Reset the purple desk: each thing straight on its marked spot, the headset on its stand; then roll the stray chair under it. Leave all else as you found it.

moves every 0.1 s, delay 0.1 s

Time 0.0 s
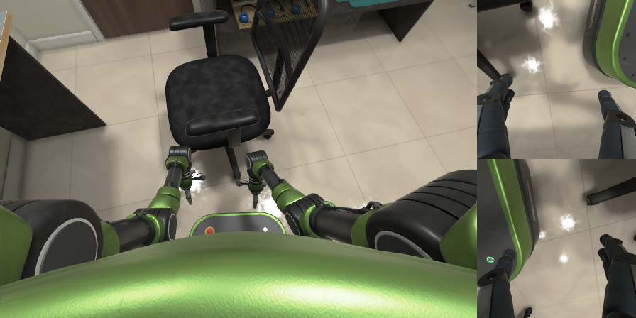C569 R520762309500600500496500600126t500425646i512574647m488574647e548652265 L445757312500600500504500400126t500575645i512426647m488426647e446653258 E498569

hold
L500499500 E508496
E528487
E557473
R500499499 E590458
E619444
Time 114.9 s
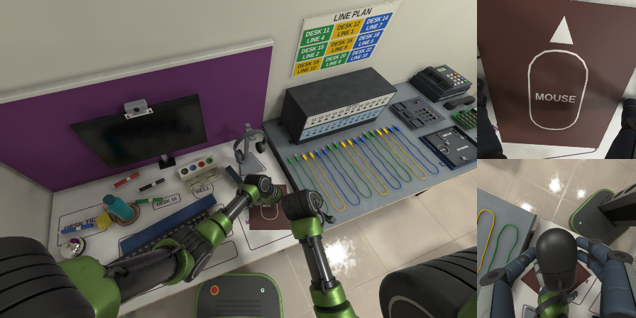C557 R562694308516598487436500423056t500463645i512537647m488536647e563655219 L535737338500600500600500501126t500603627i512398629m488397628e469650273 E500557

Lt500501499i500499499
Lt500496503i500504503m500506504
L499499499t500487509i500513508m500513508
L499498498t500487509i500513508m500513508
Lt500487509i500513508m500513508
Lt500499500i500500501m500500501
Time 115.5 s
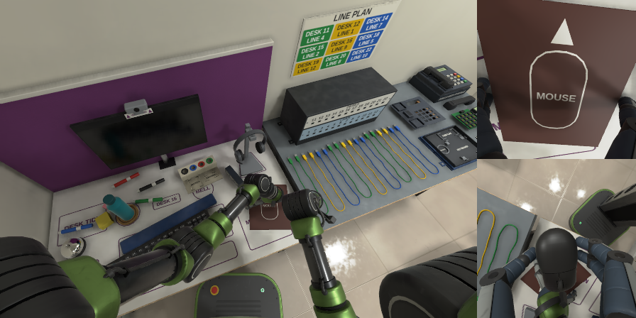C557 R562694308516598487436500423056t500463645i512537647m488536647e563655219 L535736338499600501600501501126t500597631i512405633m488405633e469650273 E500557

L499502498t500497502i500501501m500501501
Li500502501m500502501
Li500504502m500504502
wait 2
L492502489499492500500
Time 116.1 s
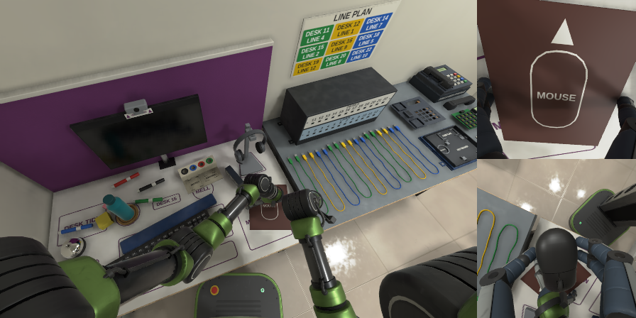C557 R562694308516598487436500423056t500463645i512537647m488536647e563655219 L535736338500600501600500501126t500597631i512404633m488404633e469650273 E500557

L486502479499485500500
L480502471500478500500
L478502468500476500500
L480502472500478500500
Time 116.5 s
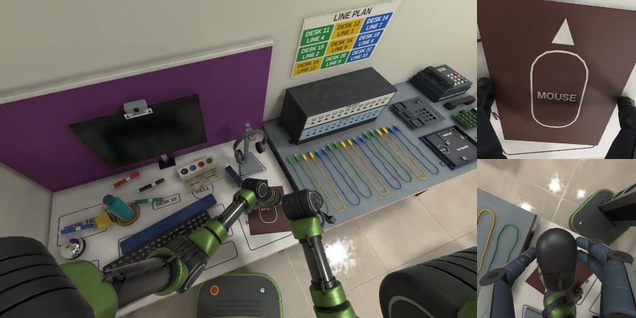C557 R562694308516598487436500423056t500463645i512537647m488536647e562655219 L532736333499600500599501514126t500597631i512405633m488405633e464653265 E500557

L484502478500483500500
L490502487500490500500
hold
hold
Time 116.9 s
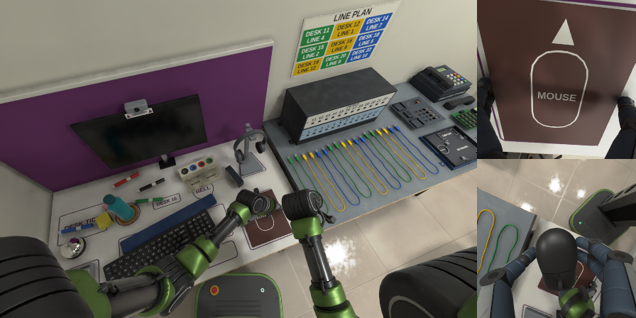C557 R562694308516598487436500423056t500463645i512537647m488536647e563655220 L526736325499600500594501535126t500597631i512405633m488405633e457656255 E500557

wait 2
L499500498t500498502i500501501m500501501
L500499499t500499500i500499500m500499500
L500498499500500500500t500501499i500498499m500498499
L500496500t500503498i500497498m500497498
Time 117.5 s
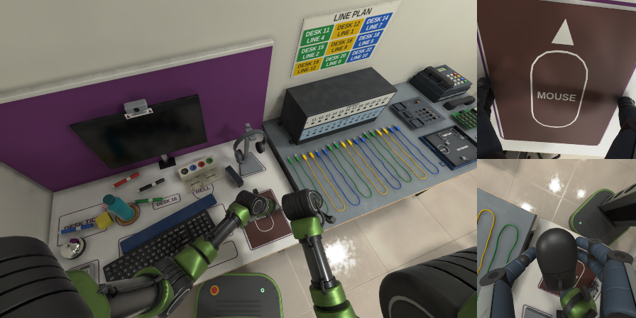C557 R562694308516598487436500423056t500463645i512537647m488536647e563655219 L526736325499600500593501536126t500597631i512404632m488404632e457656255 E500557

L499486500t500506496i500496497m500496497
L495476501500499500500i500495496m500495496
L477471509500496500500t500503498i500496497m500496497
L456474518500492500500
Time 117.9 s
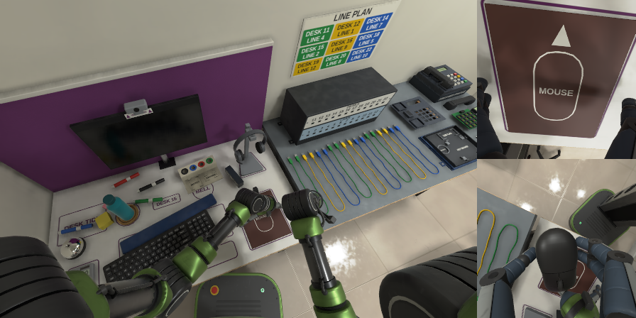C557 R562694308516598487436500423056t500463645i512537647m488536647e563655219 L525731325499600500593501536126t500602627i512401631m488401631e456657254 E500557

L436483528500489500500
L426492533500488500500
L423495538500488500500
L423494540500489501500
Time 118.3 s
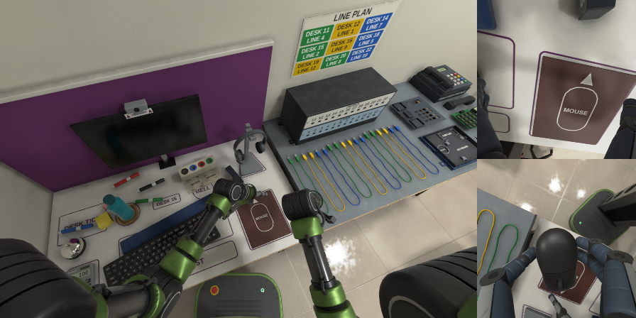C557 R562694308516598487436500423056t500463645i512537647m488536647e563655219 L501725337500600499587500549126t500603627i512399630m488399630e450658251 E500557

L423489540501490501500
L422486539501492501500
L423486534500494501500
L426487530500497501500
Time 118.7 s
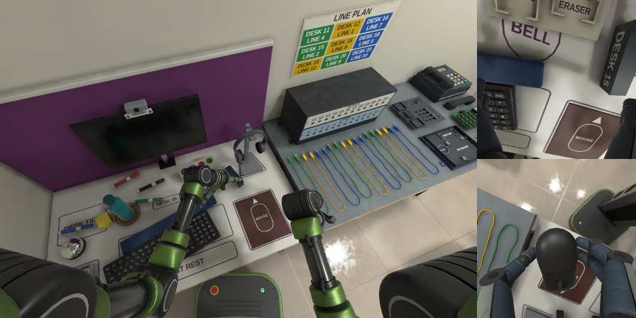C557 R562694308516598487436500423056t500463645i512537647m488536647e563655219 L478722348500600500582500557126t500603627i512399630m488399630e448657253 E500557

L436491523
R498501499500501500500 L450493517
R491509499500505500500 L470496509
R481520500500512500500 L486497504
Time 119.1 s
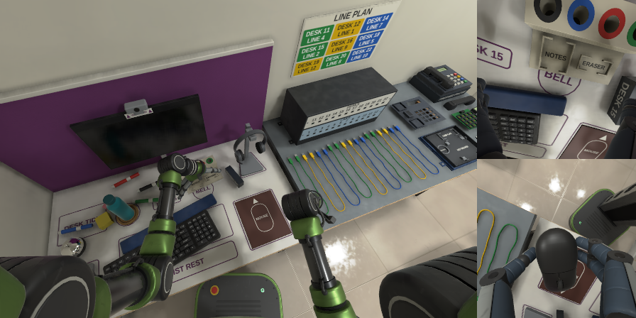C557 R562694308516598487436500423056t500463645i512537647m488536647e563655219 L457719356500600499581500559126t500603627i512399630m488399630e446656260 E500557

R469535507500522500500
R459544516500530500500
R451547526500533500500
R446544530500531500500
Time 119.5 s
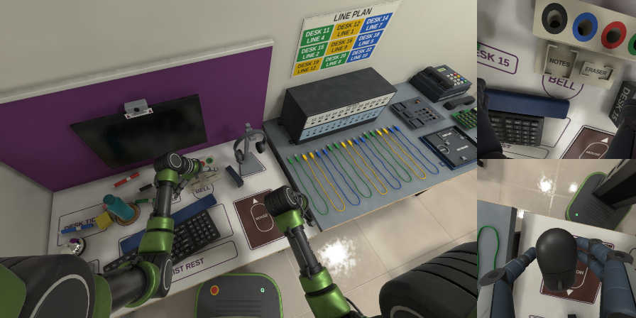C557 R548709312511598482415500447056t500463645i512537647m488536647e561657234 L455718357499600500581501559126t500603627i512399630m488399630e445656261 E500557

R446538527501522500500
R450533519
R464530510501504501500
R479528504500501501500
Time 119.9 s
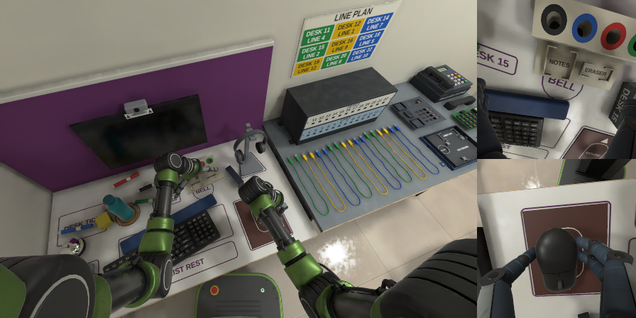C557 R531722319508598481407501465056t500463645i512537647m488536647e553658249 L455719357499600500581501559126t500603627i512399630m488399630e446656260 E500557

R492525500
R497520499
R500512499
hold
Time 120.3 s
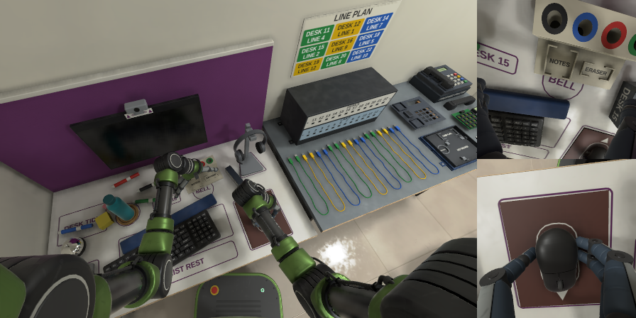C557 R529729320508598480406500465056t500463645i512537647m488536647e551657252 L455719357499600500581501559126t500603627i512399630m488399630e445656261 E500557

hold
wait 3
L502500500
hold
hold
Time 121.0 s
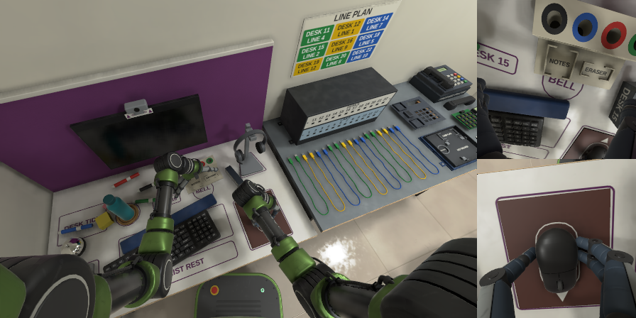C557 R529729320507598481406500465056t500463645i512537647m488536647e551657252 L455719357499600500581501559126t500603627i512399630m488399630e445656261 E500557

hold
R500500499t500512499i500489499m500489498 L488492498504497500500t500495503i500505503m500505503
R500499499t500504500i500496500m500496500 L474483497507493499500t500487509i500513508m500513508
R499498499t500499500i500501500m500501500 L454471495509488499500i500513508m500513508
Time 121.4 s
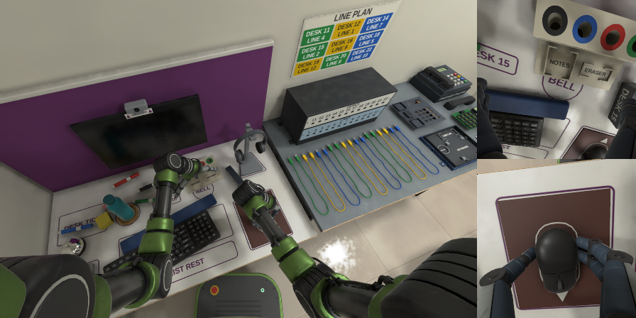C557 R529729320507598481406500465057t500463645i512537647m488536647e551657252 L453718357499600502580499560126t500600629i512402632m488402632e445656260 E500557

R500496500t500498500i500502500m500502500 L440462494507485499500t500489508i500512508m500512508
R499488501t500497500i500504500m500503500 L430458493505483500500t500489508i500512508m500512508
R500478505t500497500i500504500m500504500 L427456492503483500500t500487509i500512508m500512508
R505467515502495501500t500494500i500506500m500506500 L426456492502483500500t500486507i500512506m500512506
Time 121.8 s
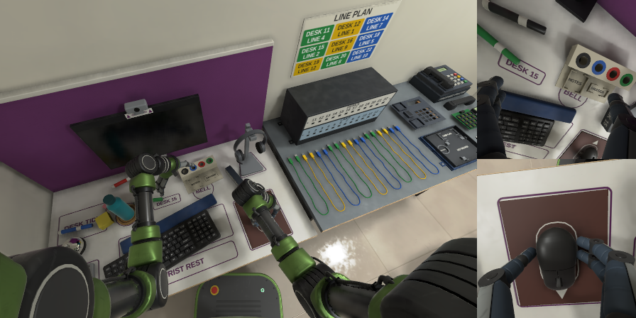C557 R528726321507598481406500465064t500459645i512540647m488539647e551657252 L430703355500599510566492574126t500583641i512420643m488420643e443657254 E500557

R514461527504489502500 L426456491502482500500t500485504i500512503m500512503
R527464540506481503500t500497500 L426457490501481500500t500486502i500512502m500512502
R539472549508474504500 L426457489501480500500t500487500i500513500m500512500
R547475553509470505500 L425458489501479499500t500488500i500512500m500512500
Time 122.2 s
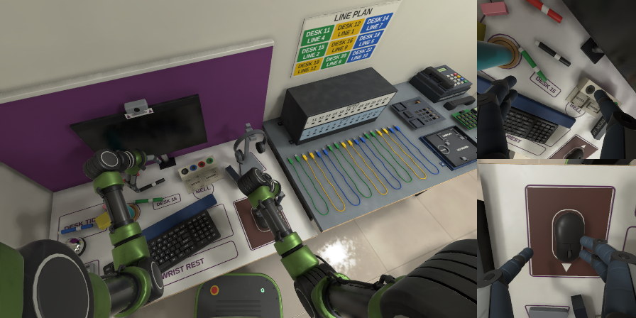C557 R536714333507599487415499448072t500455645i512544647m488544647e553657252 L404688352498599512548490587112t500565646i512435647m488435647e438656257 E500557

R550474553509469506500 L425460487501477498500t500489500i500512500m500512500
R549473551508473506500 L424463485501473497500t500488500i500512500m500512500
R546475548507478505500 L423469484501468496500t500488500i500512500m500512500
R539481541505486503500 L423485486502460493500t500489500i500512500m500512500
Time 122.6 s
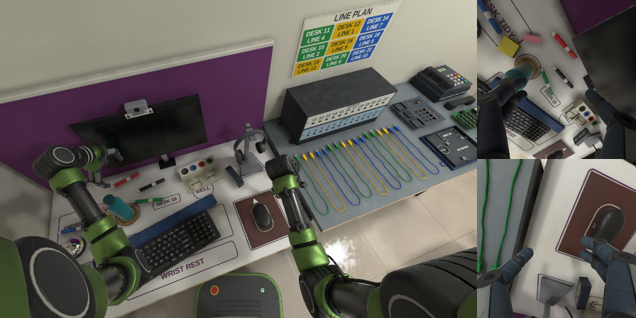C557 R550707349502600497434499425072t500455645i512544647m488544647e554657253 L381677348498599513524488596086t500552646i512449647m488448647e431655261 E500557

R530487532 L427505491503454491500t500488500i500512500m500512500
R518493519 L444534502503454490500t500488500i500512500m500512500
L464558514502460490500t500488500i500512500m500512500
R503499502 L485574523501468491500t500498500i500502500m500502500
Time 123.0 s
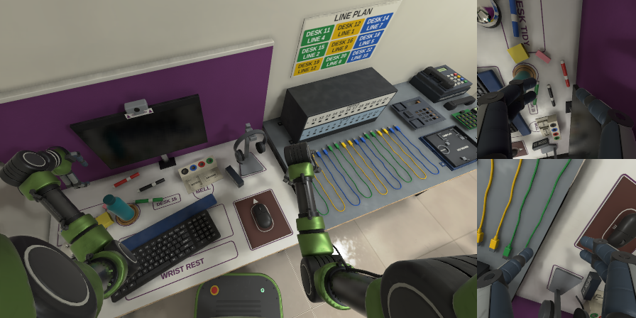C557 R560702360500600500441500419072t500455645i512544647m488544647e556656260 L356683347503599516466486593054t500536646i512465647m488464647e422652265 E500557

L497579528499476493500t500495499i500504500m500504500
L505578528497484494500t500499500i500501500m500501500
L509573526496491495500t500495499i500504499m500504499
L509558519495497495500t500498500i500503500m500503500
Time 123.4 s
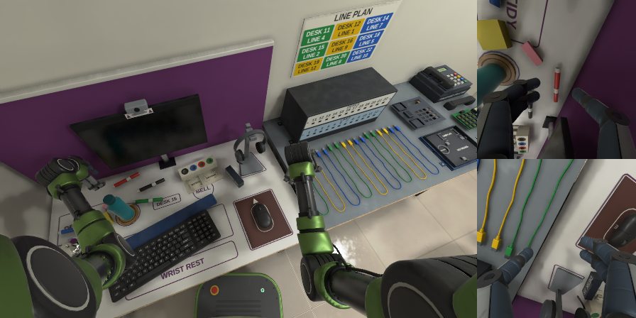C557 R560702361501600500441500419072t500455645i512544647m488544647e556656261 L355707355508599515445492583049t500533645i512467647m488467647e421650269 E500557

L508542512494499496500t500498500i500502500m500502500
L506529506t500496500i500503500m500503500
L506521503497500499500t500499500i500501500m500501500
L505513501t500501500
